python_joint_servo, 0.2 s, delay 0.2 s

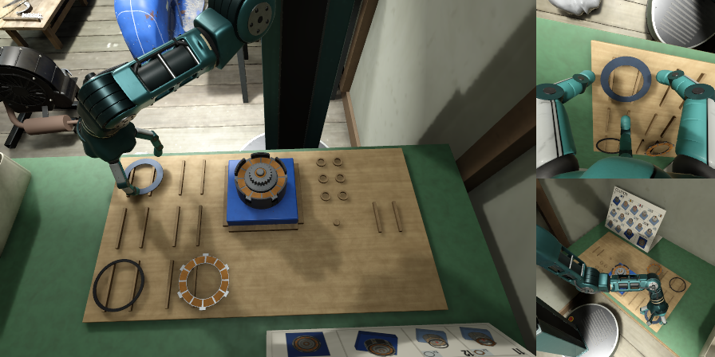R joints 33 16 75 -36 -73 -114, 403 -284 886, 0 1 -100, 7 100 1, 99, tips 0 -58 152, 50 29 153, -50 29 152. Torso joints 831. Base. Camera 645 93 1450, -45 -13 -89, -24 97 -1
arm.servo_j([0.579, 0.282, 1.310, -0.623, -1.272, -1.990])
arm.gripper.move(0.099)
arm.move_thumb(0.000, -0.058, 0.152)
arm.move_index(0.050, 0.029, 0.153)
arm.move_middle(-0.050, 0.029, 0.152)
torso.move(0.831)
base.move(0.000, 0.000, 0.000)

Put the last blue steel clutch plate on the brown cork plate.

arm.servo_j([0.576, 0.282, 1.295, -0.634, -1.258, -1.975])
